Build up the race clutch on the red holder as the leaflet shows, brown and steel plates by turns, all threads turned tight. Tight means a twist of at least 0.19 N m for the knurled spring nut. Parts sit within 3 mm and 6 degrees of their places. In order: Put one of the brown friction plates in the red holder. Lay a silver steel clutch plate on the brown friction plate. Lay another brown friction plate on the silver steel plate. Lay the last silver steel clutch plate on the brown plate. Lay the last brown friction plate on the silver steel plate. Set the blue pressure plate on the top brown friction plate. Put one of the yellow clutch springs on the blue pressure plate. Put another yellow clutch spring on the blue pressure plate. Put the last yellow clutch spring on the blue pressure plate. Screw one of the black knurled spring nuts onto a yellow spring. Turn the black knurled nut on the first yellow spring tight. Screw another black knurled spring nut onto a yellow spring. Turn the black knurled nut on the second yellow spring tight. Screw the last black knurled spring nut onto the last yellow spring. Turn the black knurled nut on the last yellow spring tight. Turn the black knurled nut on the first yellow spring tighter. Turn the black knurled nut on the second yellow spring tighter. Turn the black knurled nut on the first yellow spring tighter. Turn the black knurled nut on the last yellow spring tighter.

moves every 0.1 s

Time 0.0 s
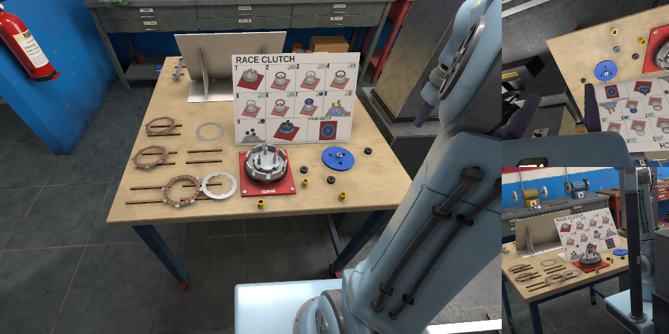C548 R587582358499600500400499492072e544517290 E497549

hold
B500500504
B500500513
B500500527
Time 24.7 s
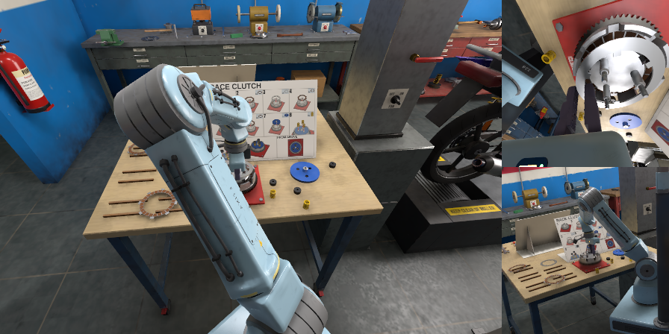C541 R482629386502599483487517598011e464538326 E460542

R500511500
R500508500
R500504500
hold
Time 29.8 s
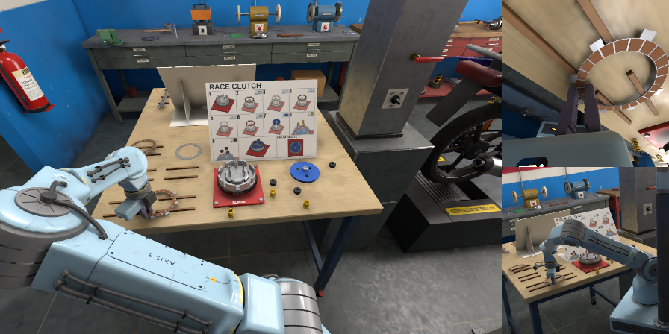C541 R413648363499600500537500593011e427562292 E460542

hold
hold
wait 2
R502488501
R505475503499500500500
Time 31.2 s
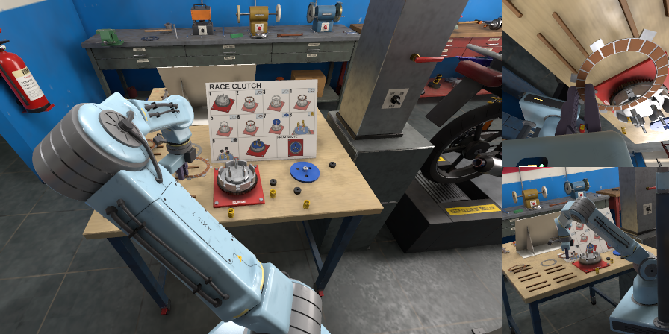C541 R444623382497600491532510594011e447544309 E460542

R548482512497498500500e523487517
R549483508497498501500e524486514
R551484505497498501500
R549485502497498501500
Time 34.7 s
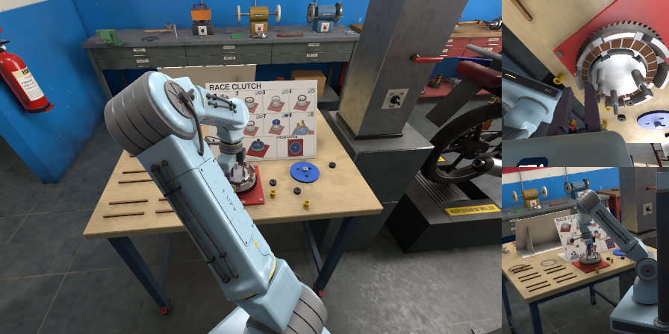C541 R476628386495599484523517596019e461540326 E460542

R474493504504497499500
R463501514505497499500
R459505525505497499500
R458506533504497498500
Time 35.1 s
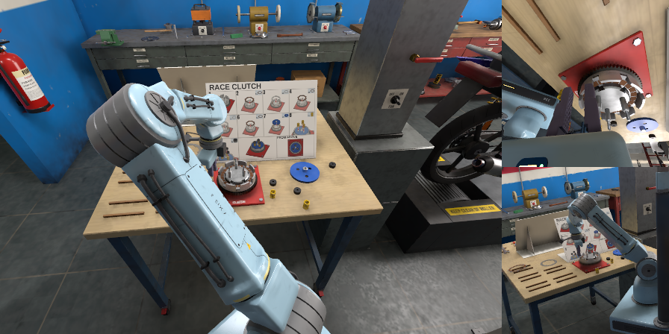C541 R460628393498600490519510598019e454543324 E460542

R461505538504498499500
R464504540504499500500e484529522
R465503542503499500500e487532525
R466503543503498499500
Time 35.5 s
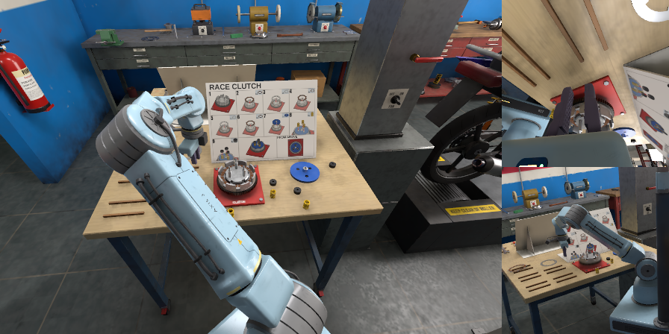C541 R443630410499600495516505599019e447556333 E460542

R468503544503498500500
R470505542503499500500
R473507539502499500500
R476510534502499500500
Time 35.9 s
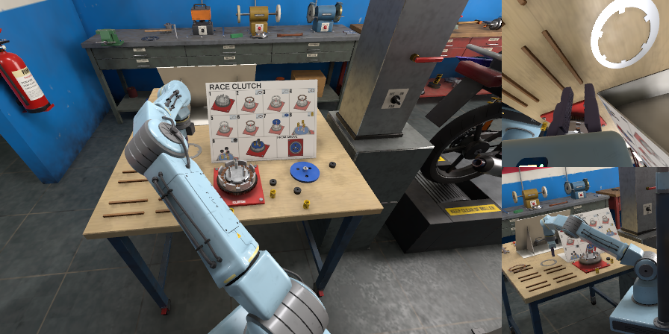C541 R430632427500600498515502599019e447571347 E460542

R481512528
R488512518
R495512509501499500500
R499507503
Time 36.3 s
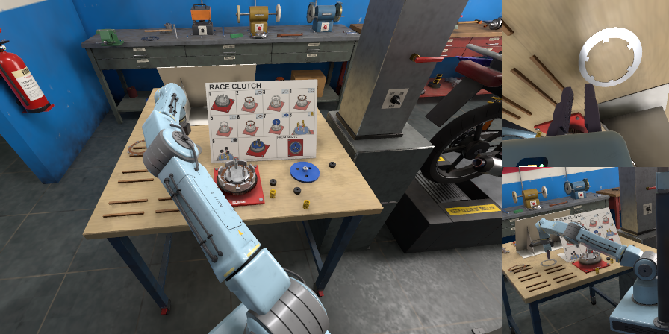C541 R425637434501600499513501599019e449583356 E460542

hold
R501500501
hold
hold
R501509501500498501500
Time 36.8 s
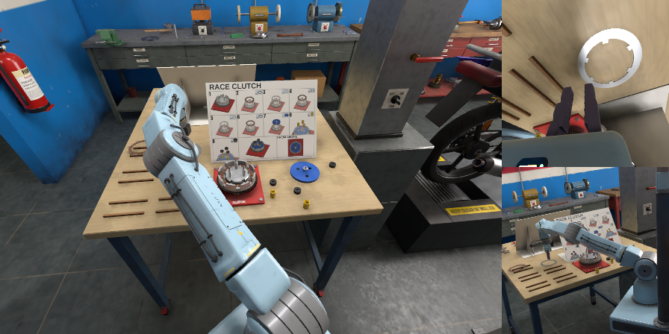C541 R425638434501600499513501599019e449583356 E460542

R501519501500496501500
R501525501500496501500
R500525501501496501500
R500520501
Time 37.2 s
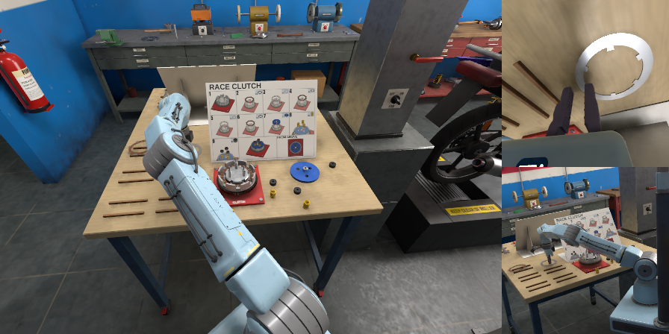C541 R425647434499600500508500600019e447586357 E460542

R500513500
hold
hold
hold
R500502500500500500490
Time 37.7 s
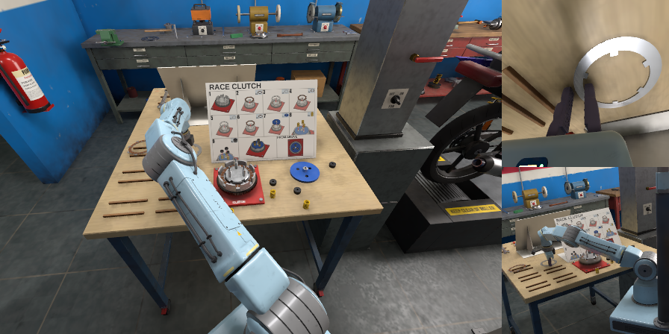C541 R425650434499600500507500600018e447587357 E460542

hold
hold
hold
R500502501500500500495
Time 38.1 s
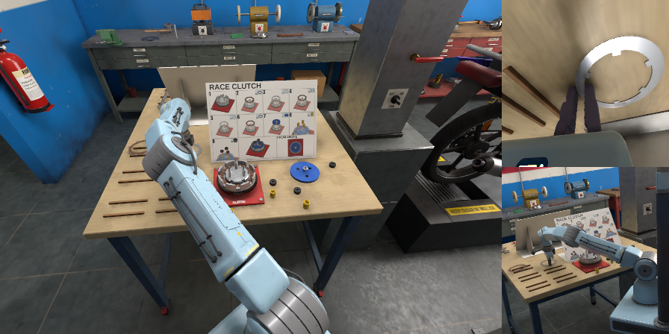C541 R425650434499600500507500600011e447587357 E460542

hold
hold
R501491497500500500504
R503481491
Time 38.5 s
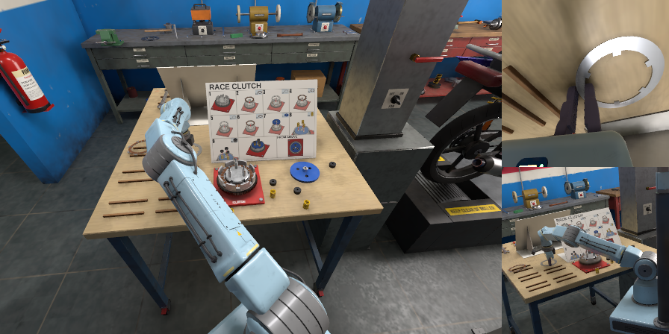C541 R426649434499600500507500600011e447586356 E460542

R507472478499498500500
R511472466498497499500e490461468
R514475458498497499500
R516479454497497499500
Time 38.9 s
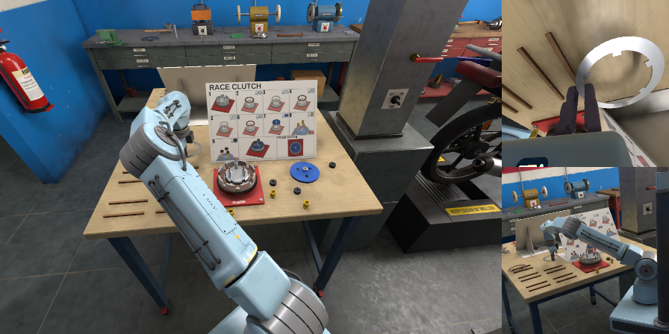C541 R430638421499600498504502600011e444570344 E460542

R521481455497497499500
R524481457497497499500
R529479459497497499500
R532479464497496499500
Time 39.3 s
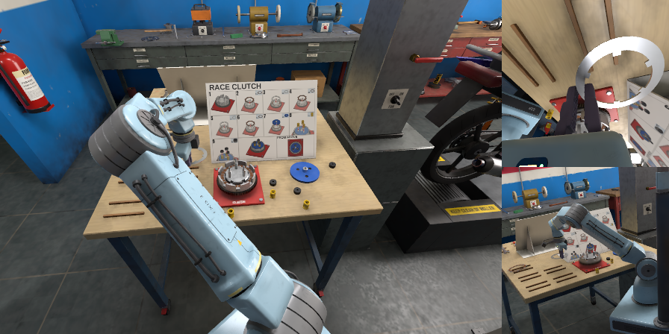C541 R441630402500600494499506600011e447553329 E460542

R536480469497496499500
R539480473497497499500
R543480479497497499500
R547480483497497500500
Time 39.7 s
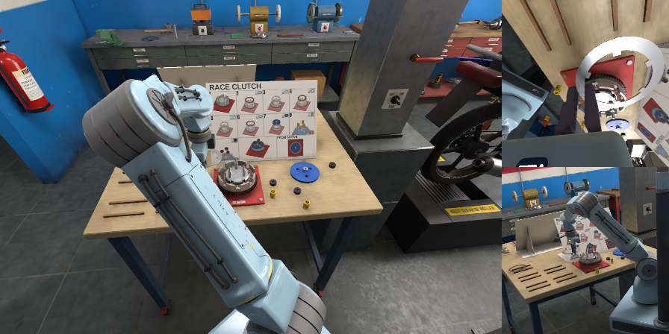C541 R458621391501600490493510599011e457540320 E460542

R547482488497497500500e525483495
R545486491497497499500
R540493493498498499500
R533500495498498500500
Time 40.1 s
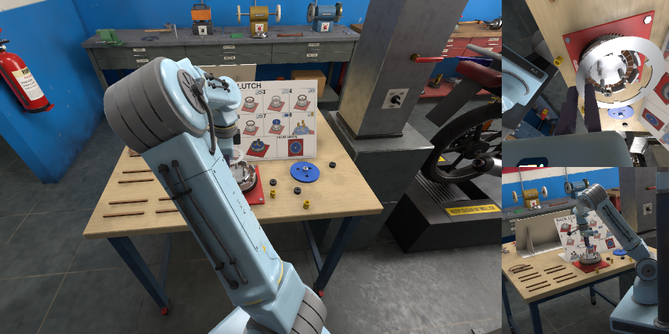C541 R477615387501599487489513598011e467533319 E460542

R519505497
R509508498
hold
R501502500
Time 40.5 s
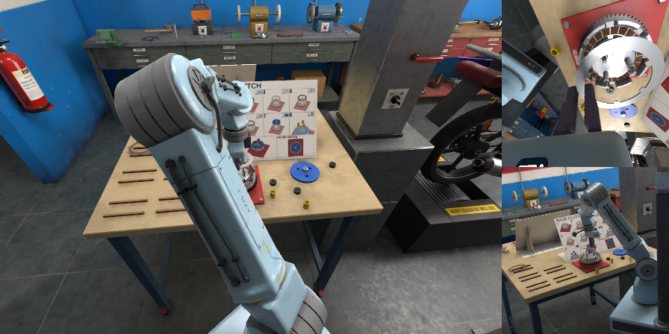C541 R482618386501599485488515598011e469533321 E460542

hold
hold
hold
R500509501501500501500
R500518501502500502500
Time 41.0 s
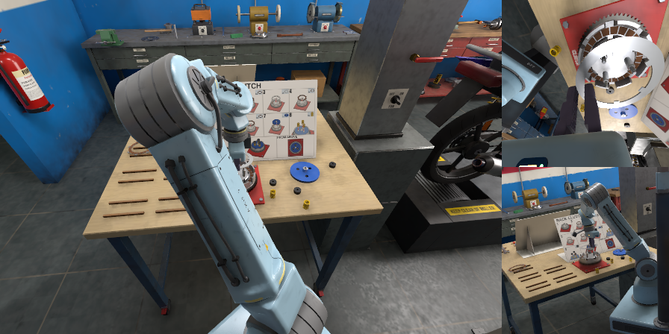C541 R482619386501599486488514598011e469533321 E460542

R500523500
R500523500
R500520500
R500516500
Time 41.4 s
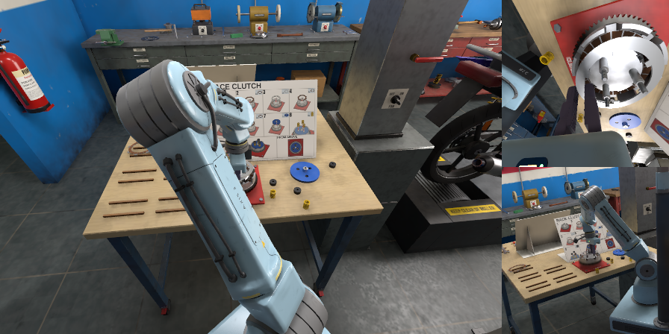C541 R482629386500599487488513598011e466536325 E460542

R500511500
R500508500
R500504500
hold
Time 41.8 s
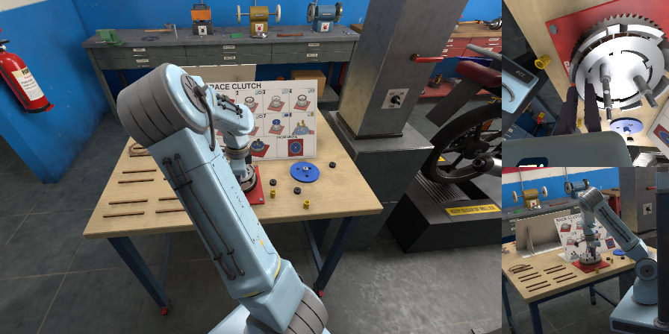C541 R482633386500599487488513598011e465538327 E460542

hold
R500500501500500500510
R500501501500500500508
R500501501
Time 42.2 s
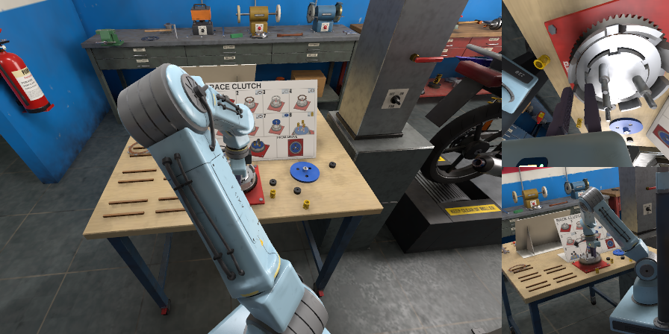C541 R482633386500599487488513598021e465538327 E460542

hold
hold
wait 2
R499488500
R495475502501501501500
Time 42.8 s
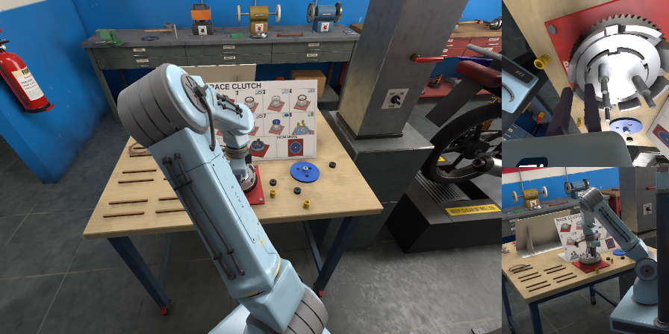C541 R482631386500599487487513598019e466537326 E460542

R484467506503504502500
R472469511504507504500
R459482515506510506500
R452497518507512507500
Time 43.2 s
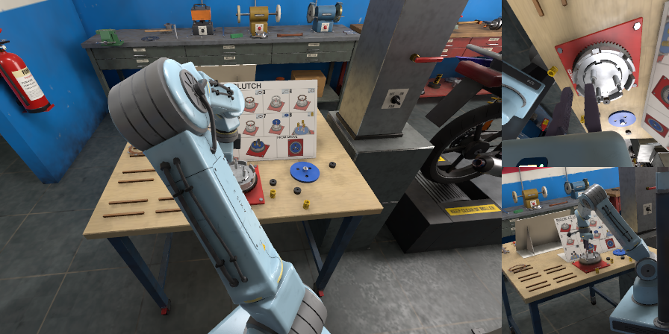C541 R471619390493600494497506600019e466534321 E460542

R448507520507512508500
R449510521508511508500e475516501
R450511522507511508500e474519503
R448511522506511509500e475520504
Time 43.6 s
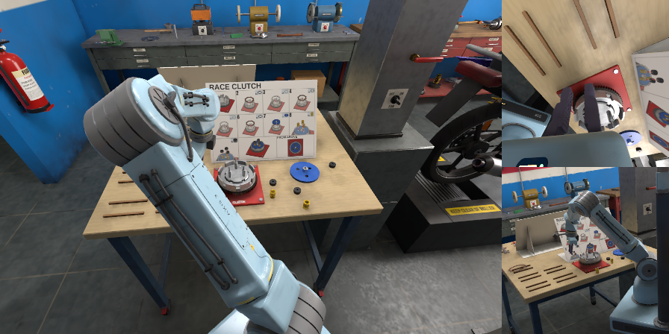C541 R448623399482598506514497599019e455541321 E460542

R449511524506511509500
R451510524506511509500
R451510526506510509500
R452509526505509509500
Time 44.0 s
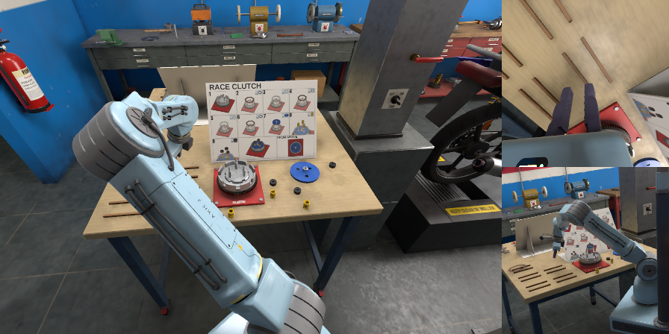C541 R426627409471594517531492595019e445551324 E460542

R451509527505509510500
R452510529504509510500
R453509530504509509500
R453509530504508509500
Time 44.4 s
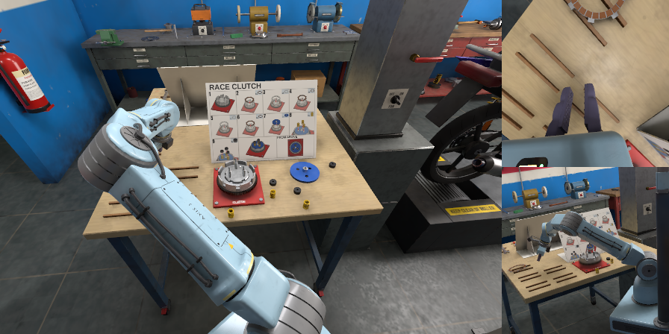C541 R405631420462588526544493589019e438564330 E460542

R454508529504508509500
R454508531503508510500
R454508531503507510500
R457507530504507509500
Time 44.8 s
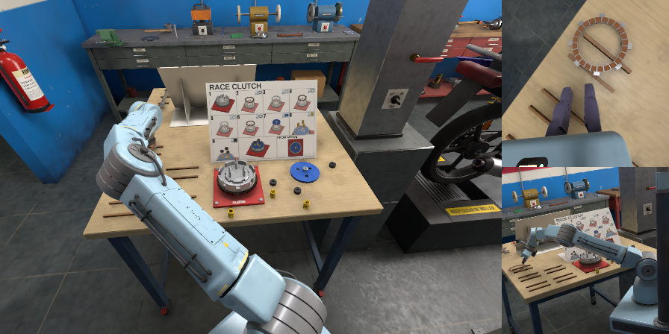C541 R384634432454582534555496584019e434580339 E460542

R463506525503506508500
R469505521502505507500
R480503515502503505500
R487503510501502504500
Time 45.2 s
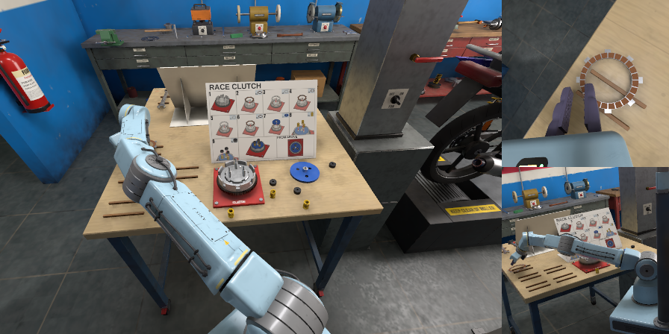C541 R370636440449576540561499579019e436595349 E460542

R494501505
hold
hold
hold
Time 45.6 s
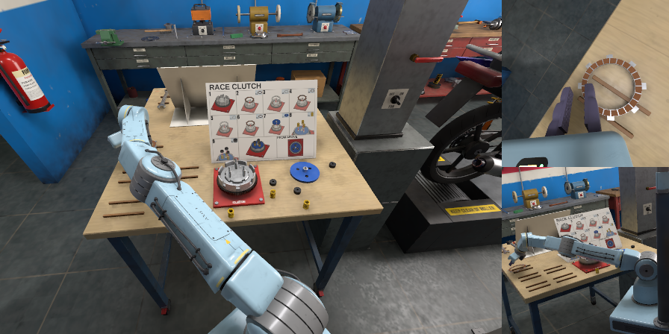C541 R369636441448575540562500579019e437598351 E460542

hold
hold
R501503499500496500500
R502506498500492501500
R503509498499489502500
